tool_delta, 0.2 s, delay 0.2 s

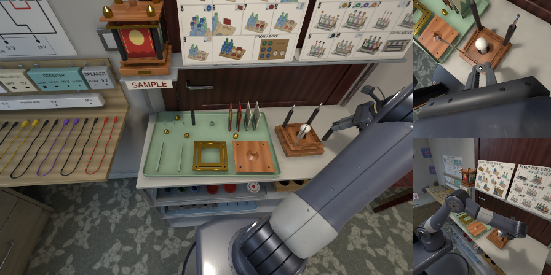R 504 515 466, -44 84 31, 57 0 82, 16. Base. Camera 691, 0 78 62, 100 0 0

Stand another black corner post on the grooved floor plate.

R481500529500500500484 B500500500
